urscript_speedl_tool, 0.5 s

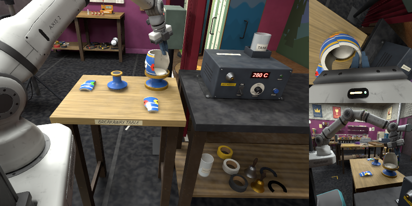R 66 284 983, 29 94 20, 75 -35 57, 7. Camera 465, 2 52 86, 100 -4 0

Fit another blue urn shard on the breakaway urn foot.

speedl(in_tool([0.000, -0.002, 0.001, 0.00, 0.00, 0.00]), a=5)
rq_move(204)
